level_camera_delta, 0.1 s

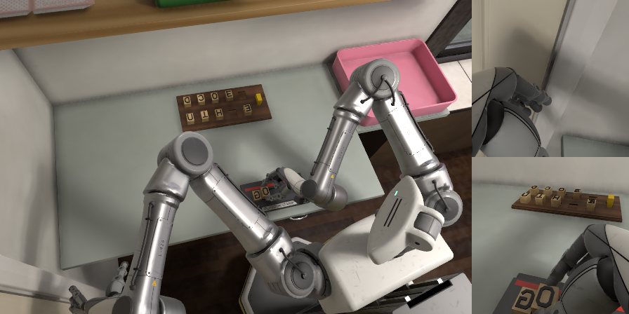R 181 1074 400, -56 82 -15, -24 1 97, 16, tips 15 27 134, 16 70 135, 7 48 68, -11 47 60. L -256 901 103, -34 67 66, 85 -8 53, 104, tips 9 10 133, 25 -112 135, 6 -113 135, -11 -113 131. Base. Camera 1137, 7 90 43, 100 -7 0

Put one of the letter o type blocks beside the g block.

R498511500500500500485t500515496i502486496m500500500r500499500 L500500500t500500500 B500500500
